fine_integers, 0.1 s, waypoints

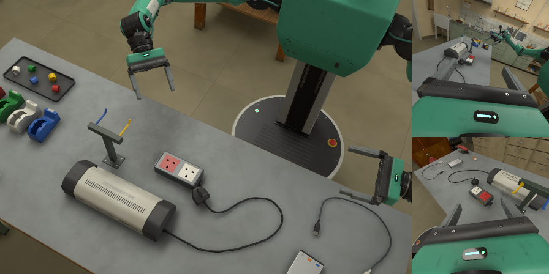R 558 -378 205, 59 66 -47, 76 -64 5, 94. L 575 209 261, 14 -99 -7, -98 -15 13, 110. Camera 1176 79 1141, -49 -22 -84, -46 89 4
55843,-37772,20485,-21633,-10413,-13276,9401,57491,20949,26066,14249,-10788,11861,11000

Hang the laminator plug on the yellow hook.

56775,-36665,20084,-21426,-10257,-13590,9401,57409,20957,26087,14235,-10795,11874,11000
